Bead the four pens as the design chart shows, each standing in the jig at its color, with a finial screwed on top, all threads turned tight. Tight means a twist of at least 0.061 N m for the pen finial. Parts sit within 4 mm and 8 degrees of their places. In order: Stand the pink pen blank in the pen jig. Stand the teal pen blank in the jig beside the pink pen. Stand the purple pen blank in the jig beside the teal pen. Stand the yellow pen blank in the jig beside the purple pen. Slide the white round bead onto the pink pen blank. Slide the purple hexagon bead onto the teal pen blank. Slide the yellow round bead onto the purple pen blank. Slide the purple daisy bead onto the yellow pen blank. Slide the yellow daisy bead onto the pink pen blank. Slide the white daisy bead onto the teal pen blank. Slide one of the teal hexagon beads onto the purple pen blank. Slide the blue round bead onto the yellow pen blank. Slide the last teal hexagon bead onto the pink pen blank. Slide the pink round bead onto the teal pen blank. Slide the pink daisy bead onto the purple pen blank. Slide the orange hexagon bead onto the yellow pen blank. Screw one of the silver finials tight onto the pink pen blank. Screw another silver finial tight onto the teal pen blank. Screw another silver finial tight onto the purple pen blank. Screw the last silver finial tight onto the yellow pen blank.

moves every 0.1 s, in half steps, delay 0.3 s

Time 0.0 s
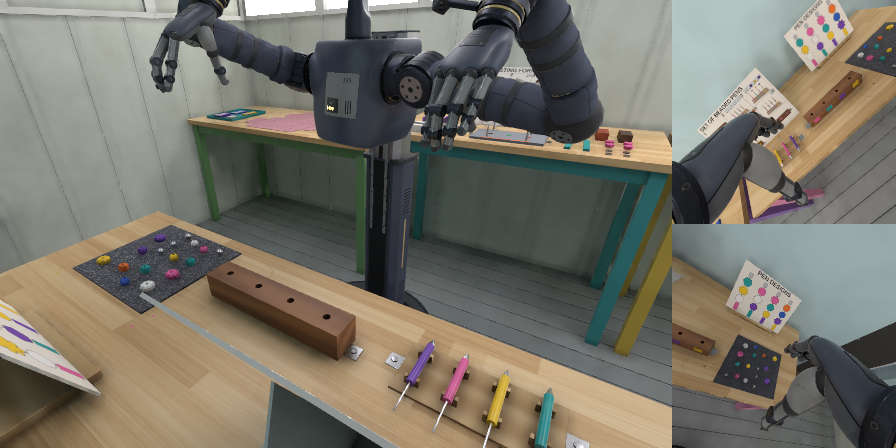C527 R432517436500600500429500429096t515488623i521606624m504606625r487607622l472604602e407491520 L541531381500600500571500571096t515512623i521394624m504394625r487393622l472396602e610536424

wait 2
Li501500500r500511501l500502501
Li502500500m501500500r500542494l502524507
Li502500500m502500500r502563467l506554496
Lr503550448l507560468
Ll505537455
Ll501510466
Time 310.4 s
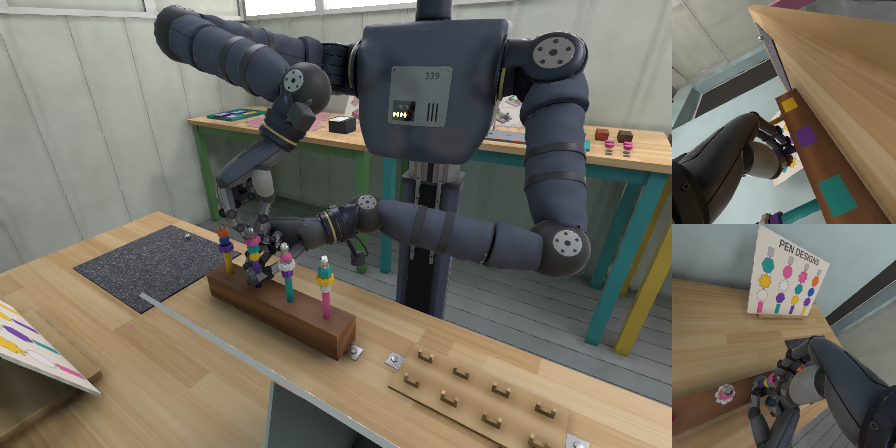C527 R465565376503600492400502490003t515537624i525555626m506553624r491541558l479540553e431497436 L464586373446526420583500444000t514459623i523447625m506452623r490457556l478458551e586578376

R501498504501602492500r500501499l500501499e531492472
R501498504501602492500
R501496504501602492500e503516490
R500498503501602492500
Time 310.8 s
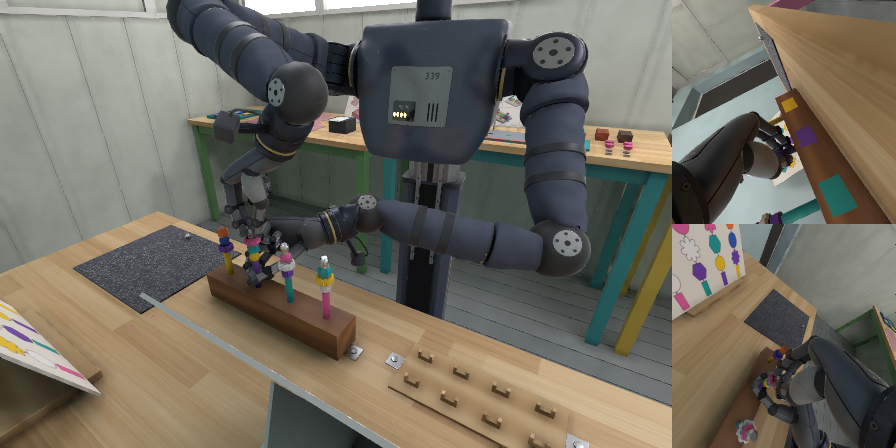C527 R465565375502600493424506565003t514537624i525555626m506554625r490542557l478541551e442490425 L464586373446526420583500444000t514459623i523447625m506452623r490457556l478458551e586578376

R501498504501602492500t505515494r500501500
R499498506500602493500
R501498504500602493500
R501496504501602492500
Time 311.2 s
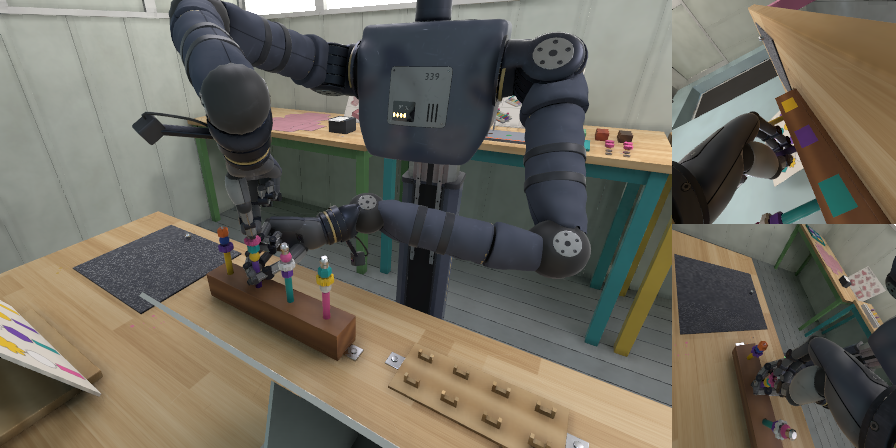C527 R465565375502600493483507598003t514537624i524555626m506554625r490542556l478542551e444492423 L464586373446526420583500444000t514459623i523447625m506452623r490457556l478458551e587578376

R499496506501602492500t503514495m500494497
R500498507500602493500
R500496507500602493500
R500496507500602493500
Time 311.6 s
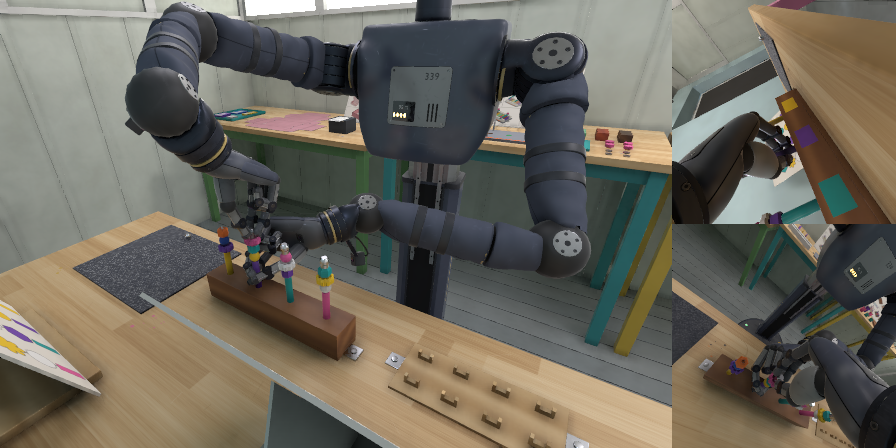C527 R464565375502600493566504575002t514537623i525555625m506554625r490543556l478542551e436497429 L464586373446526420583500444000t514459623i523447625m506452623r490457556l478458551e587578376

R501498504500602493500
R502496506498604494500i498493498m500491496e470476587
R502496506498604494500
R502498506498602494500
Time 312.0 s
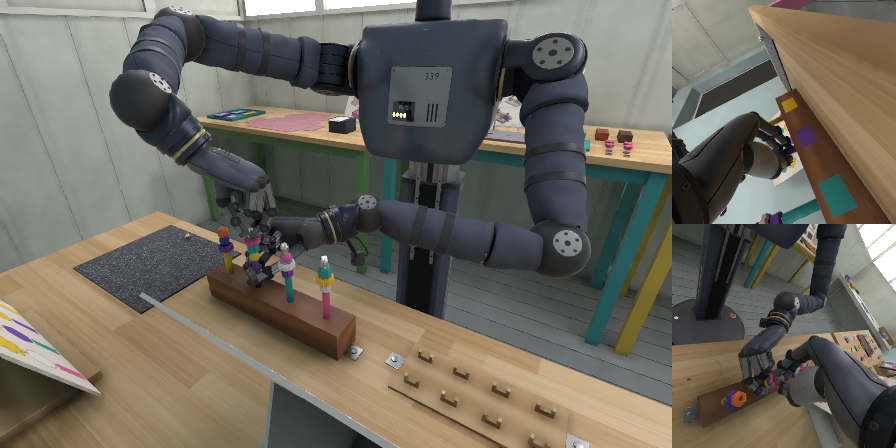C527 R464565375501600494600499507002t510538623i524553625m506556626r490543556l478542551e426497445 L464586373446526420583500444000t514459623i523447625m506452623r490457556l478458551e587578376

R499498506498590494500t509513496m499489495e504452549
R501498504496572495500e513452528
R501498504498546497500e516460511
Rt510512496m498487494
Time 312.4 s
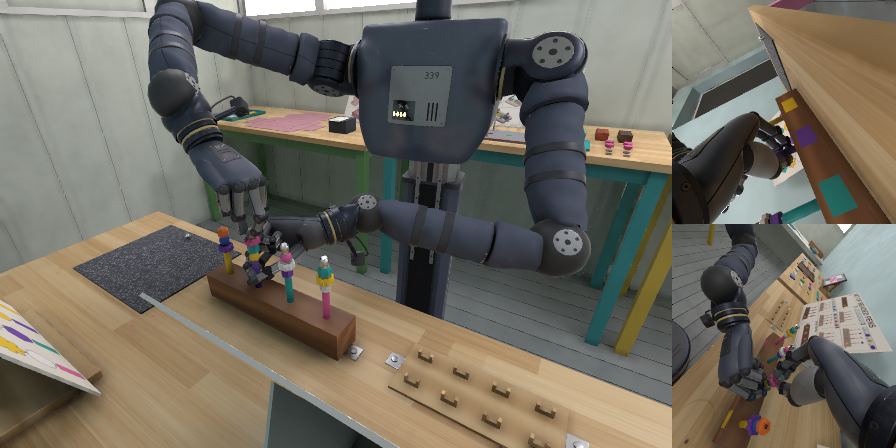C527 R464565376502600494575495435001t510539623i524552625m507558626r490543556l478542551e422489461 L464586373446526420583500444000t514459623i523446625m506452623r490457556l478458551e587578376

hold
hold
R501496504 L508498517t503470485i495523487m499510493
Rt509509497i498496498m500491496 Lt501486495i497511495m500505497
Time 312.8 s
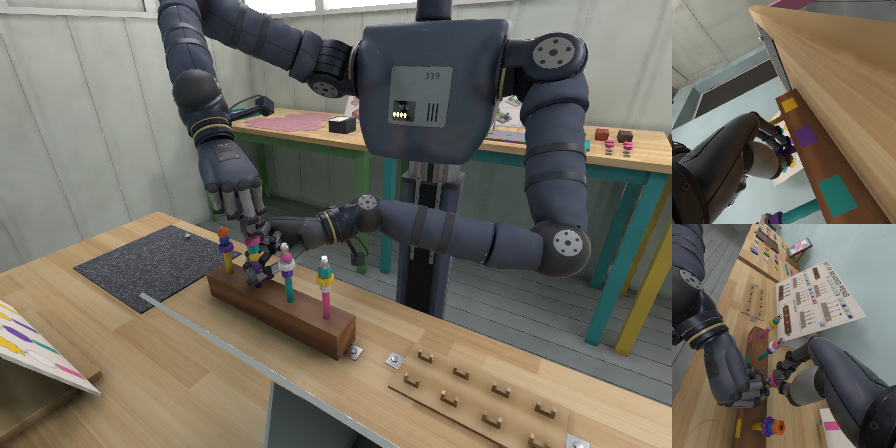C527 R464565376503600493554493416001t510539623i524552625m506558626r490543556l478542551e424482464 L464586373446526420583500444000t514459623i523447625m506452623r490457556l478458551e587578376

Rt508507498m501492496 L506500515t500501500i501500500m499500500
Rt507505499i498497499m501493497 Lt500502500i501499500m499499500
Rt500505498m501494497 Lt500502500i501498500m500498500
Rt498504499 L508500514t500502499i499497499m500497499
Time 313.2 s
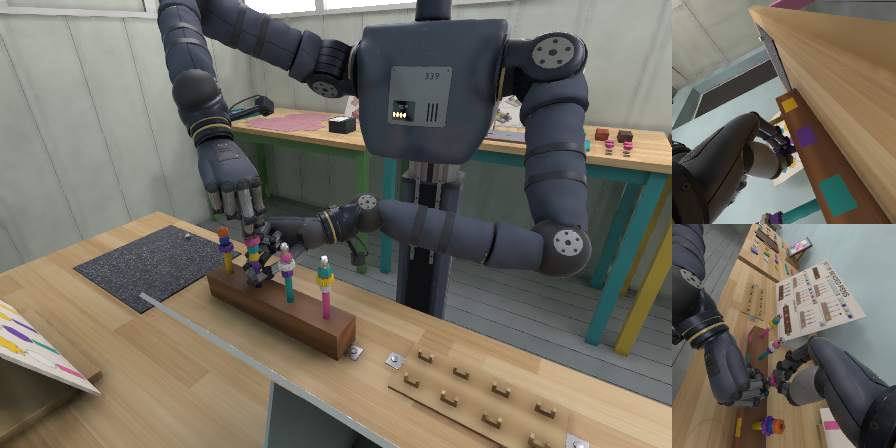C527 R464565376503600493554493416001t514539623i525553625m505557626r490543556l478542551e424482465 L464586373446526420583500444000t514460624i523446625m506451623r490457556l478458551e587578376

Rt497502499i499497498m500496498r500500501l500499501 L514500522t501508499i500491499m500489499r500502502l500501501
R501498502i499497499r500499502l501499502 L519498536t501513500i500487500m500484499r500501504l501502505
R503498500500494503500m500495498 L512496556t501513500i500490501m500485499r500503505l500501504
R503498498500490503500r500499502l501500502 L494496569t500506501i500497501m500493501r500501506l501502504
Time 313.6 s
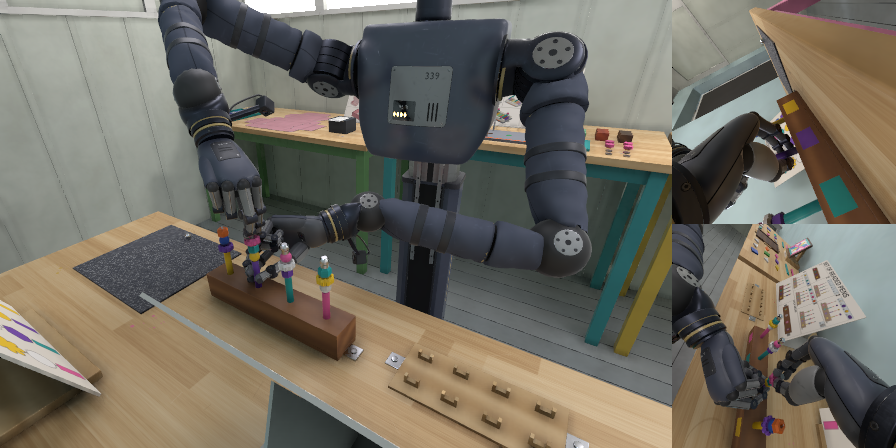C527 R464565376502600493554493416003t516538623i524554626m506558626r490543556l478542551e424482465 L465586374446526420583500444007t514465624i524441625m506444626r490457556l478458551e587578376

R502500496501488502500 L463498565t500500501i500501500m500500501l501502503
R503500498501488502500 L437500549501500502500t500498500r500499503l501501503
R502500496500488500500 L436502515r500500502
R502500496502488499500 L451502484500502500500r500500502l500500502
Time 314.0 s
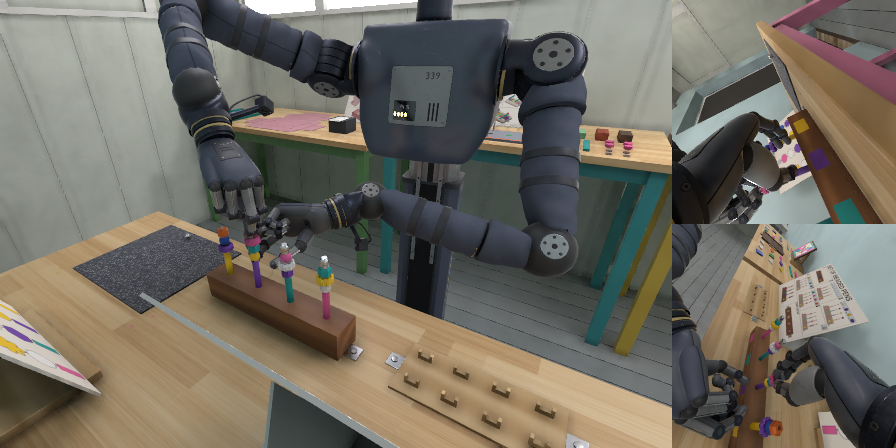C527 R465565376501600493558494418003t516538623i524553626m506558626r490542558l479541553e424483464 L467586385445526421582500443033t515477624i524430626m506429624r490460562l478460555e586582381

L469502471
R503500498501498502500 L484502475l500500501
L493498488
L498498497
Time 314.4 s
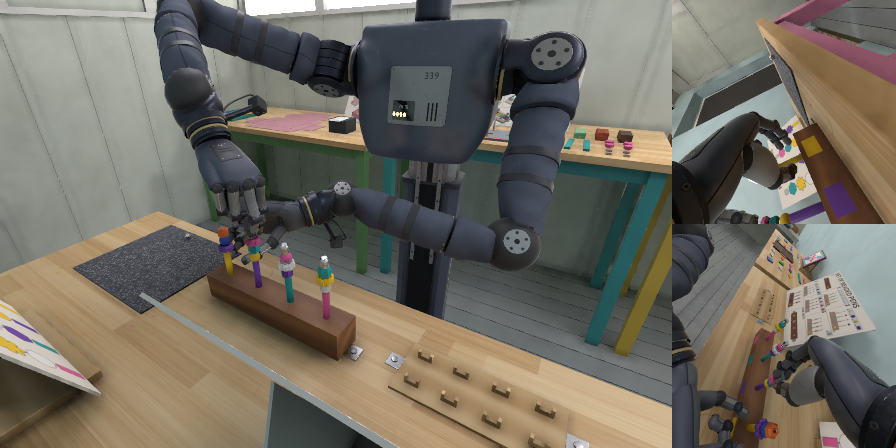C527 R465565375502600494565495424003t515538623i524553626m506558626r490542559l479541553e422487463 L453586389445526421582500443029t515475624i524432625m506431625r490460566l479461559e574582386

L500500500
hold
R500500500
Ri499500499
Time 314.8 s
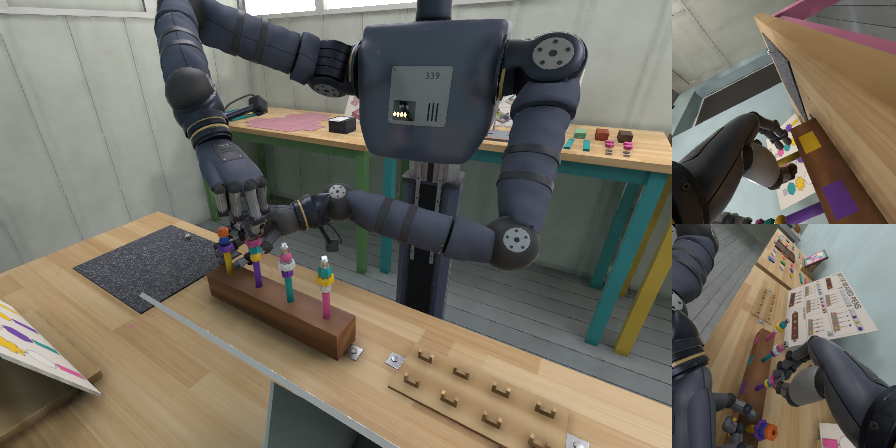C527 R465565375501600495566495425003t515538623i524553626m506558626r490542559l479541553e422487462 L451586386445526421582501443029t515475624i524432625m506431625r490460566l479461559e572581385

R500500500
R498502497
hold
hold
hold
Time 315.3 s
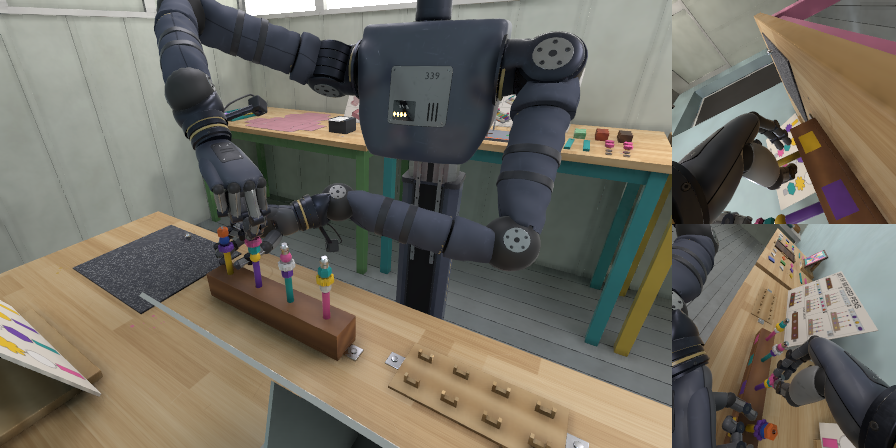C527 R465565375501600495566495425004t515537623i524554625m506558626r490542559l479541553e422487462 L451586386445526421582501443029t515475624i524432625m506431625r490460566l479461559e572581385

R502500499t499504499i499498500
R502500496
R502500496
R502502496
hold
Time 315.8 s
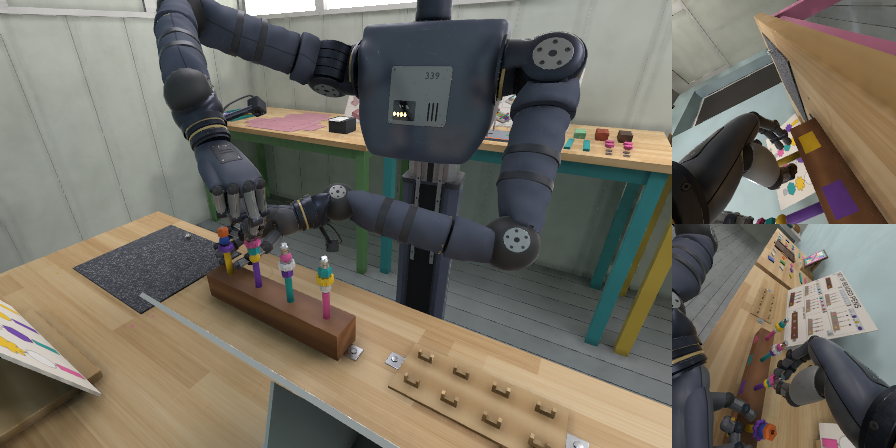C527 R465565374501600495566495425004t515537623i524555625m506558626r490542559l479541553e422487462 L451586386445526421582501443029t515475624i524432625m506431625r490460566l479461559e572581385

hold
hold
Rt500502500i500499500m500498499 L498500491500498500500t500496500i500505500m500505500
Rt500499500i500499500m500499500 L498502484
Rt500498500i500502500m500502500 L498502487498498501500t500496500i500505500m500505500
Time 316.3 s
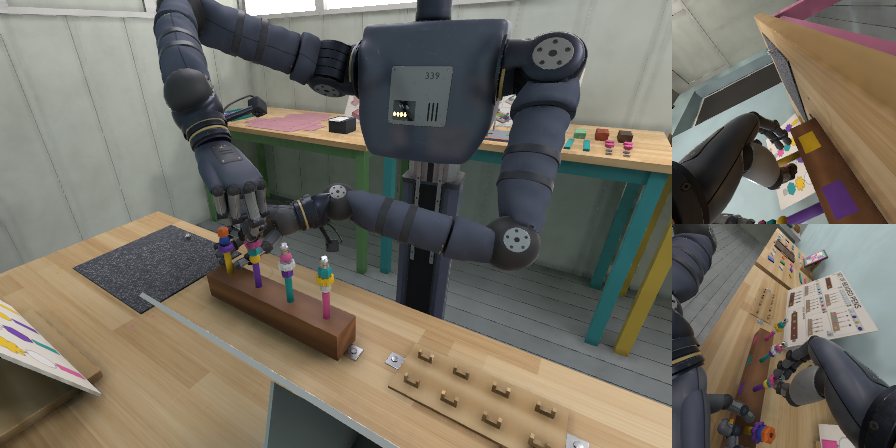C527 R465565374501600495566495425004t515537624i524554626m506558626r490542559l479541553e423487461 L451586386445526421582501443029t515475624i524432625m506431625r490460566l479461559e572581385

R500500500500498500500t500497500i500503500m500503500 Lt500497500i500505500m500505500
R500488500500488500500t500497500i500505500m500504500 Lt500497500i500505500m500505500
R496472505500474500500t500492500i500511500m500508499r500500502l500499501 L501498502t500497500i500505500m500505500
R483472518500448500500i500510500r500499504l500499504 Lt500496500i500505500m500505500
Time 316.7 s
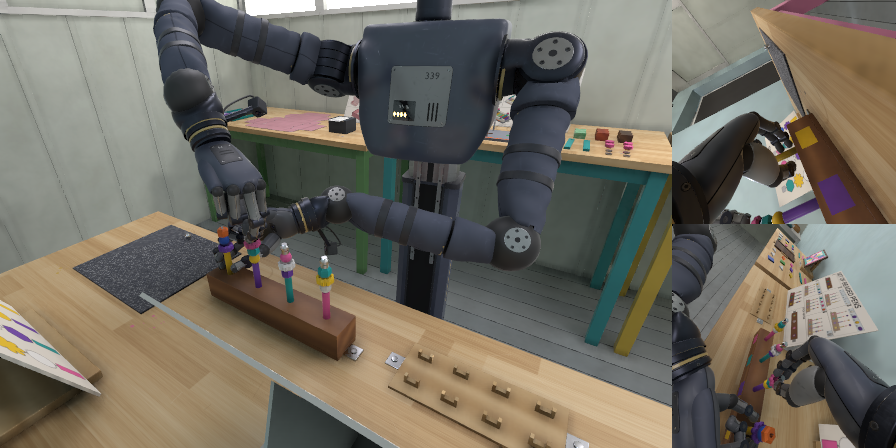C527 R465565374501600495566495425007t514535624i524555626m506559626r490542559l479541553e423487461 L451587384446525420583501444019t515471624i524437625m506437625r490460566l479461559e572581385

R471478531500422500500r500499505l500499504 Lt500496500i500505500m500505500
R461490541500406500500m500501500r500498503l500499504 Lt500496500i499501500m500505500
R457498547502396499500r500500502 Lt500501500i499500499m500505500
R459500548502392499500r500500502 Lt501493498i499506498m500503498
